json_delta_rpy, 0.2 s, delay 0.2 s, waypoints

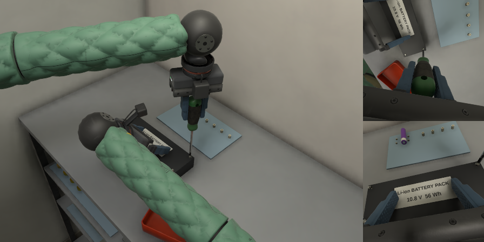R 827 -87 56, 61 -44 -65, -59 -81 0, 100. L 796 -198 198, 1 0 -100, 38 -92 0, 32. Base. Camera 208 -237 698, 74 8 -67, 14 -99 4

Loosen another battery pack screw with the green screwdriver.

{"right": {"position": {"x": 0.4, "y": 0.1, "z": -5.0}, "rotation": {"roll": 0.3, "pitch": 0.3, "yaw": 0.0}}, "left": {"position": {"x": 0.1, "y": -3.6, "z": -1.0}, "rotation": {"roll": 0.0, "pitch": 0.4, "yaw": -51.8}, "grip": 0.00}}
